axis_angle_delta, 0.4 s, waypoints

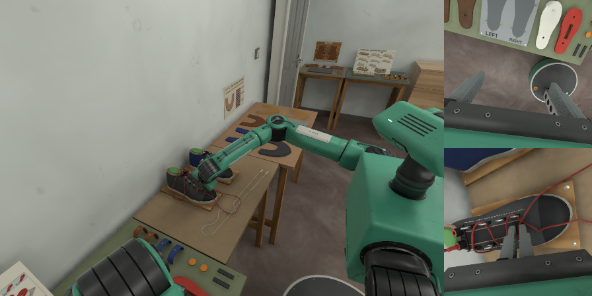R 746 -88 84, 43 -33 -84, -88 8 -48, 5. L 456 534 367, 0 0 -100, 0 -100 0, 110. Base. Camera 314 599 817, 35 -76 -54, -91 -41 -2

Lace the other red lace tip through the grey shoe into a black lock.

right position: 0.2 0.0 -0.2; rotation: 0.88 -0.07 0.46 15.0; gripper: 0.0
left position: 0.0 -0.1 0.1; rotation: 0.77 -0.64 0.01 0.1
base: 0.0 0.0 0.0
